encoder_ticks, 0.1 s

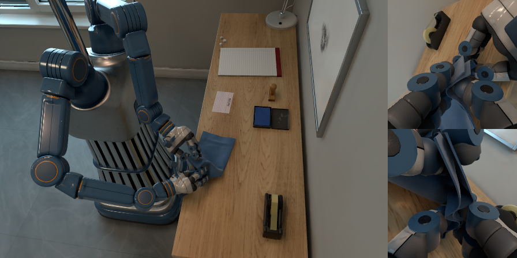R joints 96 101 71 90 -22 36 -49, 480 -325 856, 76 64 -15, 62 -62 49, 0, tips 0 -5 116, 17 9 120, -17 8 120. L joints -51 81 -3 97 31 -50 24, 452 -286 910, 76 -44 -48, -65 -42 -64, 0, tips 0 7 115, 17 -7 119, -17 -7 119. Torso joints 255. Camera 632 -872 1811, -17 60 -78, 98 17 -9
3142,3198,2852,3070,1803,2456,1486,0,0,-5,116,17,9,120,-17,8,120,1469,2970,2009,3151,2396,1483,2323,0,0,7,115,17,-7,119,-17,-7,119,255

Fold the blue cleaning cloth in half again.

3100,3161,2855,3041,1775,2500,1457,0,0,7,108,16,0,115,-15,-1,115,1466,2983,2014,3153,2408,1438,2344,0,0,-1,109,15,0,116,-15,0,115,255
